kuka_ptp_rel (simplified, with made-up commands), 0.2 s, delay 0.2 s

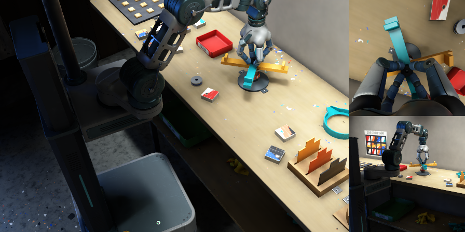R joints 67 -76 34 79 0 67 -69, 573 -82 932, 0 0 -100, 21 98 0, 23, tips 0 -21 156, 21 0 157, 0 21 157, -21 0 156. Torso joints 559. Base. Camera -104 -1188 1961, 21 67 -71, 92 -38 -9

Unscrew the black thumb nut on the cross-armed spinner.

PTP_REL {A1 0.56, A2 -0.68, A3 0.18, A4 -0.48, A5 0.25, A6 0.23, A7 -25.18}
GRIP(8.4)
